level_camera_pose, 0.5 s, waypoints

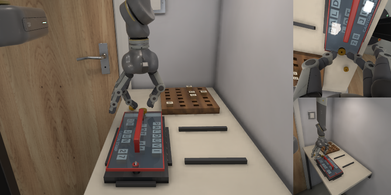R -26 273 666, 0 100 0, -99 0 -13, 29, tips 0 -28 175, 30 97 175, 0 25 177, -30 95 176. Camera 354, -1 36 93, 100 4 0
R493568417500600500401500487029t500500500i500500500m500500500r500500500

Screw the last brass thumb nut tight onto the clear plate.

R490560427500600500418500557035t500498501i500526482m500504501r500528482
